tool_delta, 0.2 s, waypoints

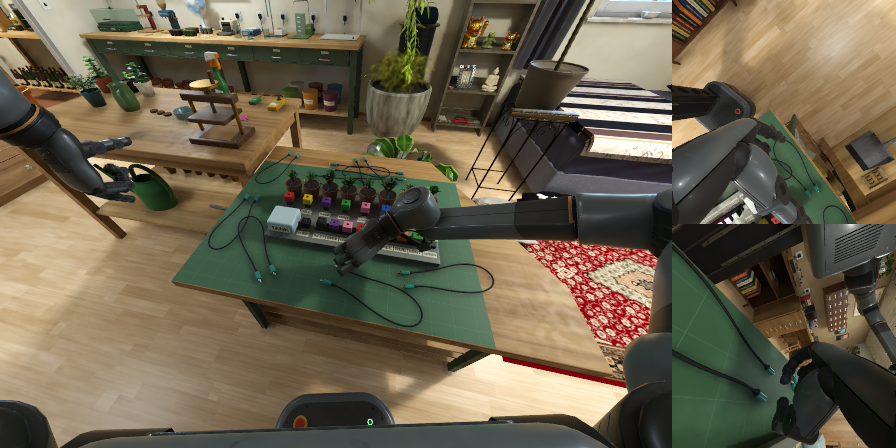R 19 481 317, -50 82 26, -66 -17 -73, 7, tips 17 30 108, 25 63 109, 6 44 74, -13 40 66. L -430 268 393, 19 57 80, 5 -82 57, 71, tips 17 13 122, 29 -105 123, 6 -43 75, -13 -40 67. Base. Head -1 47. Camera 526, 0 74 68, 100 0 0

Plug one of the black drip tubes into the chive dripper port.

R512495519500500500501t500500500i499500500r500500500 L500500500500500500501t500500500i500500500m500501501r500500500
